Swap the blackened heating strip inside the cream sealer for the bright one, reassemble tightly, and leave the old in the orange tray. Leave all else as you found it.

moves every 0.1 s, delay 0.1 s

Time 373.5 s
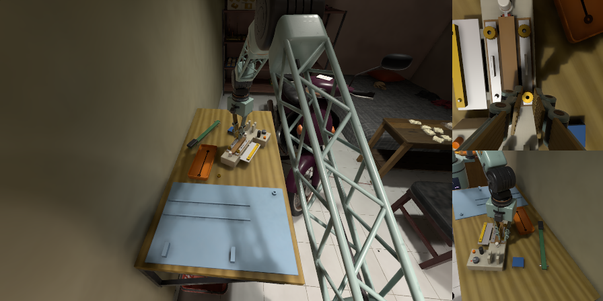C542 R519664468500600500429500570019e534511373

R500502500500542500500
R500502500500542500500
R500502500500542500500
R500501500500542500500
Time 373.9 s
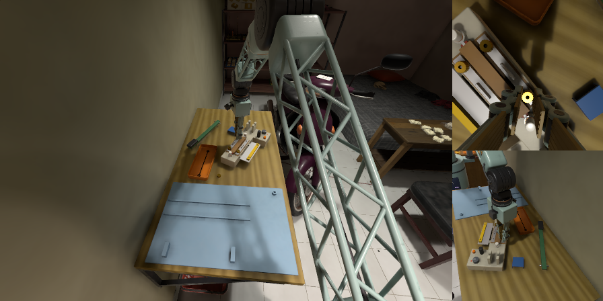C542 R519664468500600500483500599019e534511373

R501501500500542500500
R501501500500542500500
R501501500500542500500
R500501500500542500500
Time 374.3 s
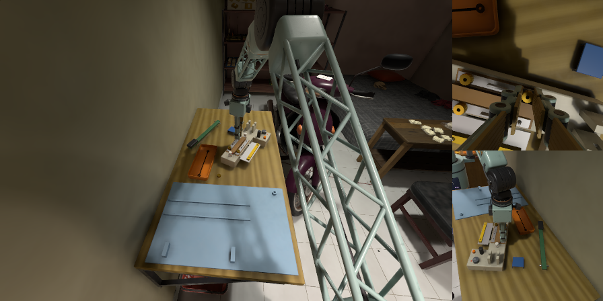C542 R519664468500600500544500590019e534511373

R501501500500542500500
R501501500500541500500
R501501500500541500500
R501501500500542500500
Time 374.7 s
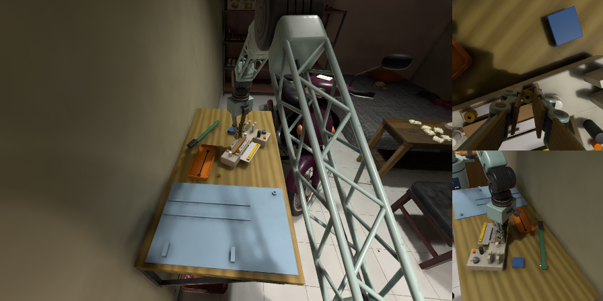C542 R519664468500600500588500547019e534511373

R501501500500542500500
R501501500500541500500
R500501499500541500500
R500501499500541500500
